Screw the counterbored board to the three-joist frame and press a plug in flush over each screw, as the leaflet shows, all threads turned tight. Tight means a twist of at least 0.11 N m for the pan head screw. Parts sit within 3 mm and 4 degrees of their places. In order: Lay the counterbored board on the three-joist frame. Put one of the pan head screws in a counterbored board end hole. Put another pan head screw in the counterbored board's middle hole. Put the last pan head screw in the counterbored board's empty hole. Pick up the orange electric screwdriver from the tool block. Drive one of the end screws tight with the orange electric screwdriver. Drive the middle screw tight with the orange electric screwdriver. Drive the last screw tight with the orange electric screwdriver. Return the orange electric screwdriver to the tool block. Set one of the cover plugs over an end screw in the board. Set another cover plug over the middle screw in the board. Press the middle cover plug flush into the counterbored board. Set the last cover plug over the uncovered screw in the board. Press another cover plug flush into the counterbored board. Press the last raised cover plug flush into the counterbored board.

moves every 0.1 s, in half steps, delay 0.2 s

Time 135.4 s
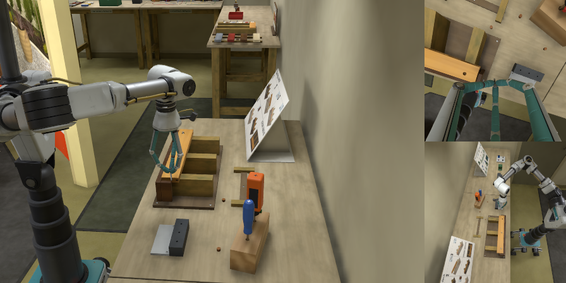C526 R468652528499600500475500403003t500491699i507503699m494504699e416570458

R484512582
R488520556
R494516530
R497510514503500499500
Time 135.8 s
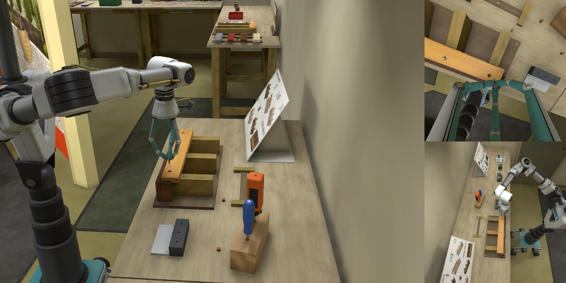C526 R465652547499600499478499402003t500491699i507504699m494503699e424566470

hold
hold
R497498501
hold
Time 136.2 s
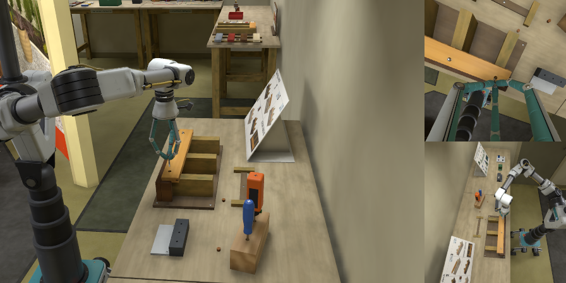C526 R465654551500600500479500402003t500491699i507504699m494503699e426567472

hold
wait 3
R498510499
R498522495
R498532495
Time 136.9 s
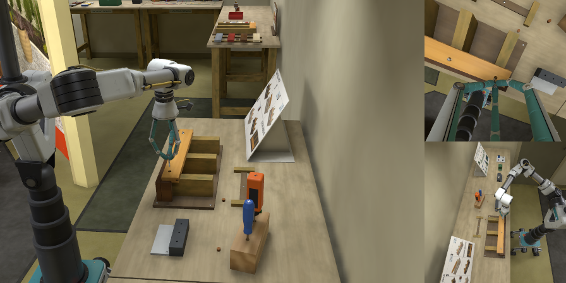C526 R465654550500600500479500402003t500491699i507504699m494503699e426567472

R497534497
R497532501
R497530503
R498530504
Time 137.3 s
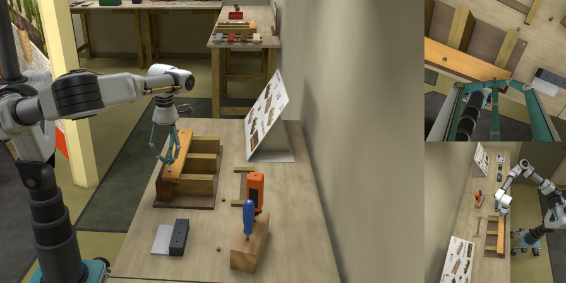C526 R465658550500600500479500402003t500491699i507504699m494503699e426570471

R496530505
R498522506
hold
hold
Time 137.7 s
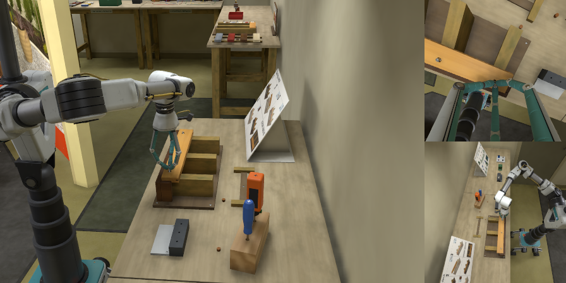C526 R465664550500600500479500402003t500491699i507504699m494503699e428572471

hold
R497498501
hold
hold
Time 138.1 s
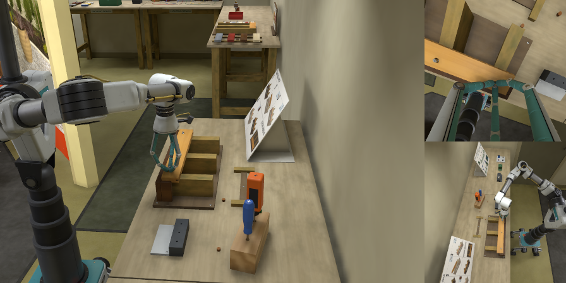C526 R465666550500600500479500402003t500491699i507504699m494503699e428573472

hold
hold
Rt500499500i501500500m499500500
Rt500498500i501501500m499501500
Rt500497500i502501500m498501500
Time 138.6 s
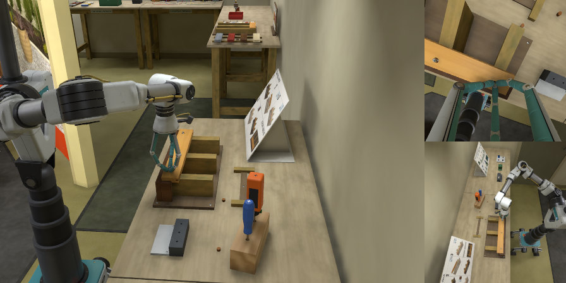C526 R465666550500600500479500402003t500491699i507504699m494503699e428573471

Rt500494500i506504500m494504500
Rt500496500
hold
R499494502t500498500i503502500m497502500
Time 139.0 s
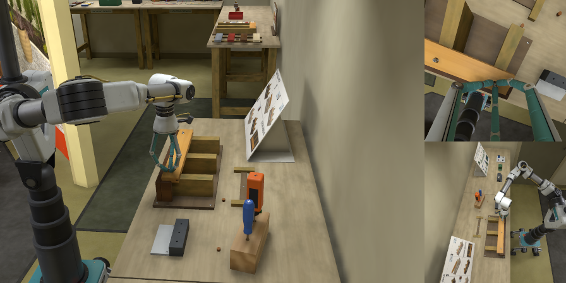C526 R465666550500600500479500402010t500487699i510505699m491505699e428573471

R499480502499500497500t500492500i507504500m493504500e494486500
R501462498t500487500i511506500m489506500
R508450486497500490500t500484500i514508500m486508500
R520448472495500485500t500484500i514508500m485509500
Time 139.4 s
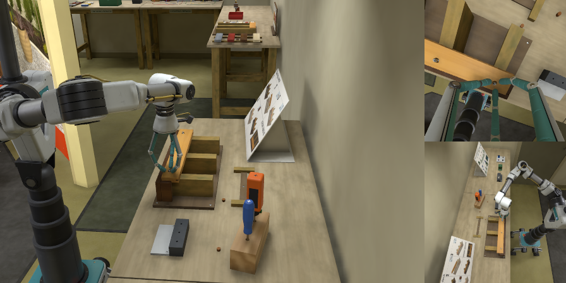C526 R465665550500600500479500402024t500482699i516509699m484509699e428572471

R537450448493502475500t500484500i515508500m485509500
R550454430490502466500t500484500i515508500m485508500
R558460418489502459500t500485500i514508500m486508500
R560466417488502456500e451478452
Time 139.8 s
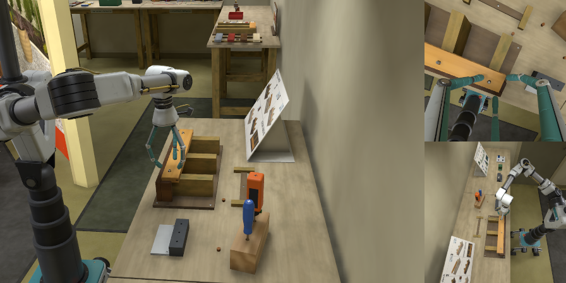C526 R468657545507600498478500402067t500460699i534520700m466520699e424568469

R561474419487502453500e452480454
R561478421487502453500
R559482425487502452500
R559486425489502452500
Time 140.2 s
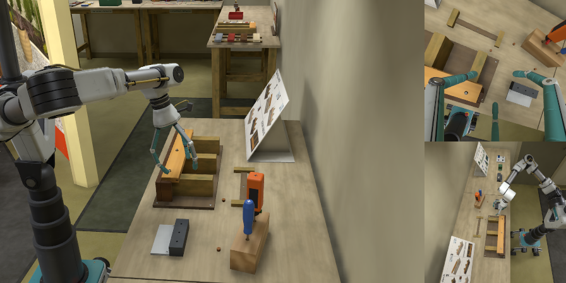C526 R480651531530595492477499403097t500445699i548527700m452528699e416564461

R559490425489502454500
R562492424489502454500
R566494423487502453500e475516466
R569496420489502452500e478522469
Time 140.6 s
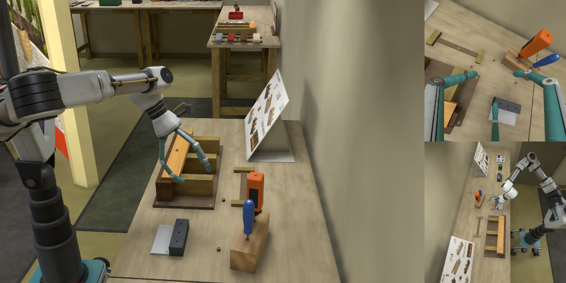C526 R492649518554583486476499403098t500445699i548527700m452528699e410563454

R577500419489502454500
R580504421490502457500
R572510435491502464500
R560510453494500474500
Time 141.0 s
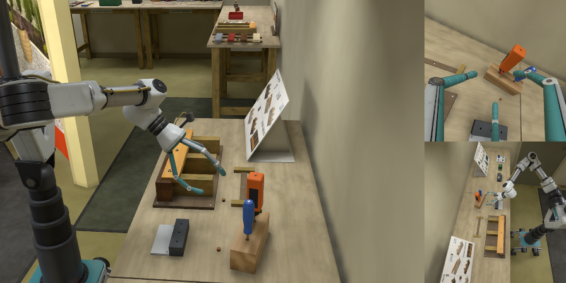C526 R504647504573565480474499403098t500445699i548527700m452528699e406566449

R537508474
hold
hold
hold
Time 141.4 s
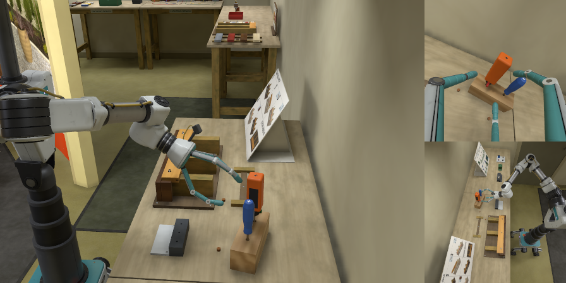C526 R516648494583551477474500404098t500445699i548527700m452528699e406572447

hold
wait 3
R517506501501506498500t500503500i497498500m504498500
R538514496501510498500t500511499i486492499m514492499
R553516492500510500500t500505500i496498500m504498500e536508528
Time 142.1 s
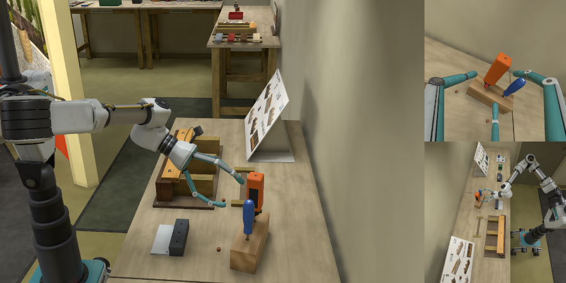C526 R517648493583551477474500404098t500445699i548527700m452528699e407573447

R558510489t500501500i499499500m501499500e534506529
R553502487t500501501i501501501m499501501
R547498487i499500500
R532498491
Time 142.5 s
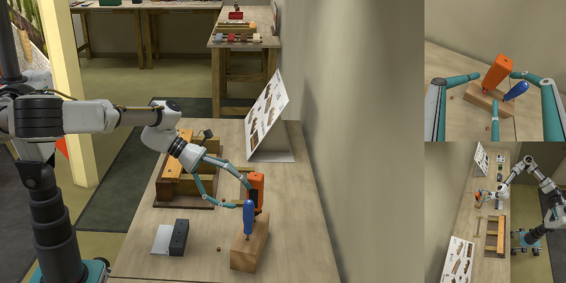C526 R524651492582551473469500405083t500452699i541524699m459524699e412573451

hold
hold
Rt500503500i498498500m502498500
Rt500508500i493496500m507496500
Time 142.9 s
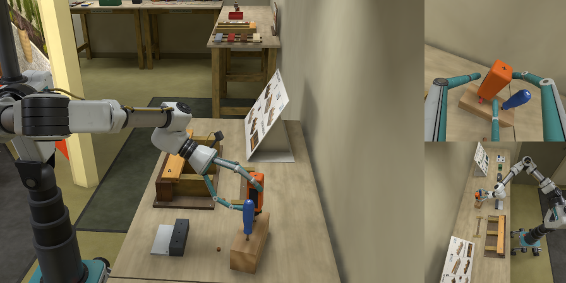C526 R530651490582551473469500405080t500454700i540523700m460523700e414574453

Rt500512500i490494500m510494500
Rt500512500i489494500m511494500
Rt500512500i489494500m511494500
Rt500500499i489494500m500499500
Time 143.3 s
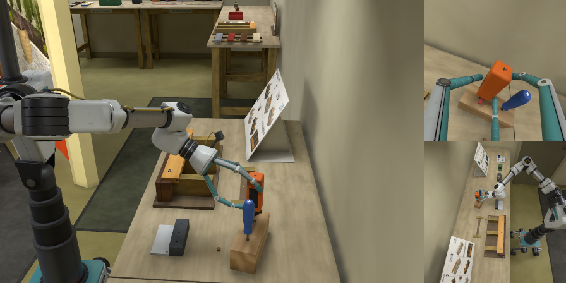C526 R531651490582551473469500405064t500462700i534519700m466519700e414574453

Rt500499499i489493499
Rt500516496i487490495m517489495
Rt500533491i475483489m534480488
Rt500542486i465476483m541475482
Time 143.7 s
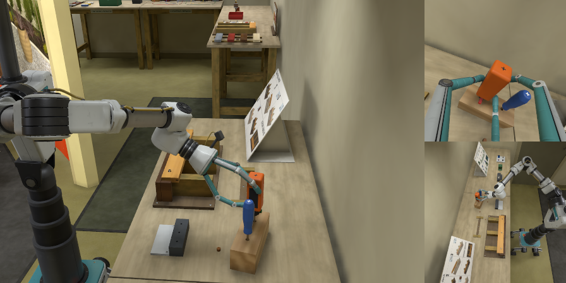C526 R531651490582551473469500405054t500464700i525516700m470517700e414574453

Ri467473484m531474485
R497496501t500537488i473471485m526473486
Ri475470486m522471487
Ri476470486
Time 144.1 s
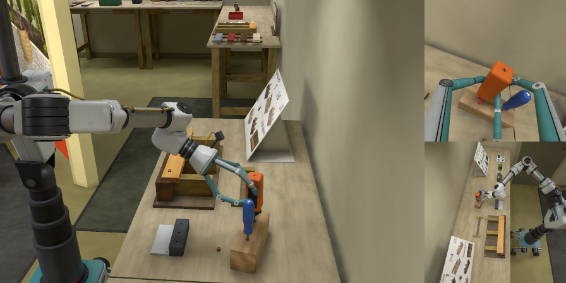C526 R531651490582551473469500405039t500468699i517517697m484516697e414574453

hold
Ri478469487m521471488
hold
R497482503i479469487m519470488
R497458503
R498432504i481468487m518470488
R498408504e478468495
R495408507i483468488m516470489e477464497
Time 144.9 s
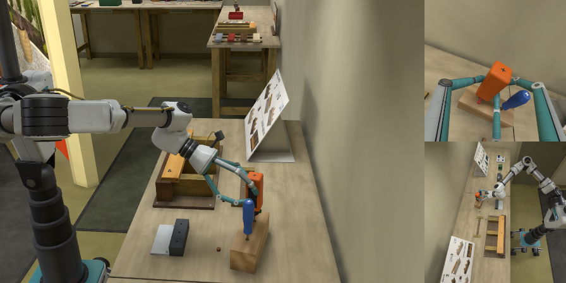C526 R531650489582551473469500405039t500466699i516515697m483514697e413574453

R494418508
R488434523i484468488m515470489
R477448545i485468489m514470490
R467456571501498498500
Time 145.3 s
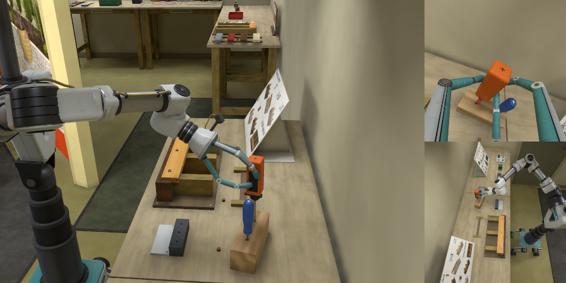C526 R531636490582551473469500405039t500466699i517514697m483513697e410568452

R454460596500496500500t500541487i487468489m513470490
R445460612500494500500e514466538
R441464623500494500500e519460549
R439470626500492500500e521462554
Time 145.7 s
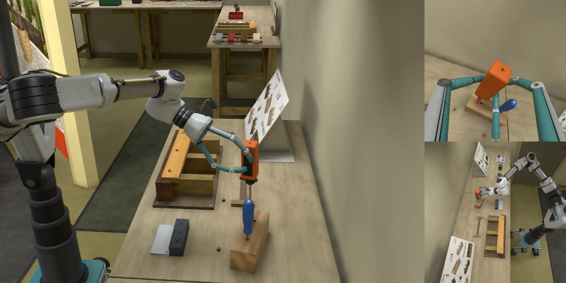C526 R526629499582550474470500405039t500465699i516514697m482512697e410563455

R439474628500492500500e524466557
R439476626500492500500e525468560
R437478626500492500500e525470565
R437478626500492500500e526472569
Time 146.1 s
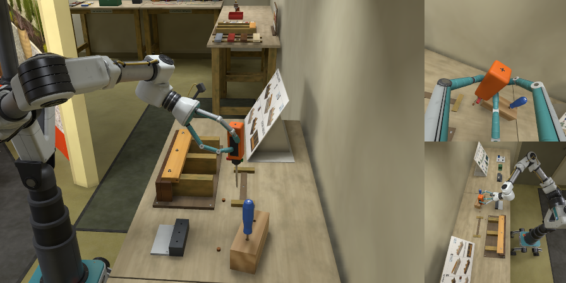C526 R517624519583551477474500403039t500464699i516513697m482512697e414557464

R437480626500492500500e523470575
R437480628502490501500e522472578
R437482628502490501500e520474582
R437484628500490500500e521478586
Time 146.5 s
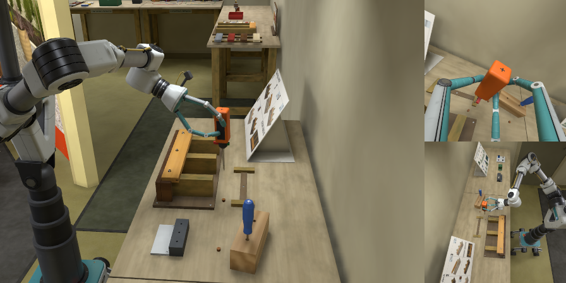C526 R508621540584551481478500402039t500464699i516513697m482512697e418551477

R439486628500490500500e518480592
R439488628500490500500e517482596
R437488626500492500500e514484597
R437490628500492500500e511488600
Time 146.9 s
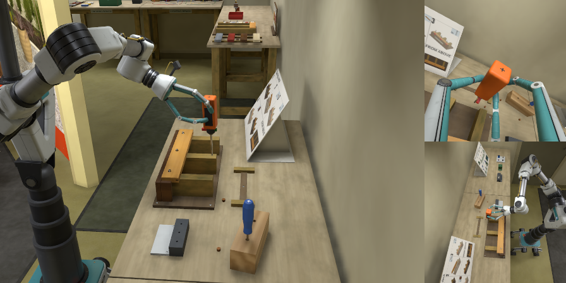C526 R498619561585551486484500401039t500464699i516513697m482512697e422546492

R437490628501492498500e508492603
R439492628501490498500e504494606
R437494628501490498500e500496606
R437496628e496500609
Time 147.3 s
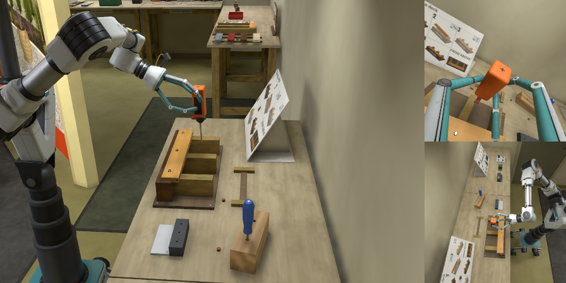C526 R489618582585551490488500401039t500464699i516513697m482512697e424544509

R437502628500492500500e493506612
R440504625e489510610
R443510617501492498500e487514605
R451516599e488516588
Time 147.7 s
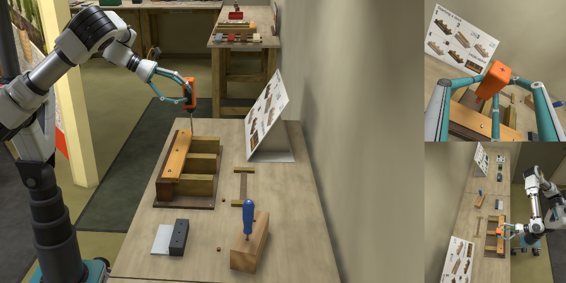C526 R479617603586551494492500400039t500464699i516513697m482512697e424543528

R461520573
R475518544
R487510521502498501500
hold
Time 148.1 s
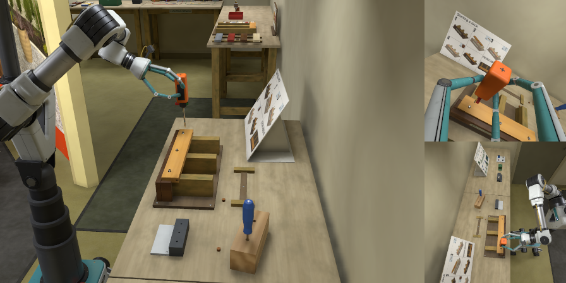C526 R471620621586550496496500400039t500464699i516513697m482512697e421546544

hold
Ri488469490m513471491
hold
hold
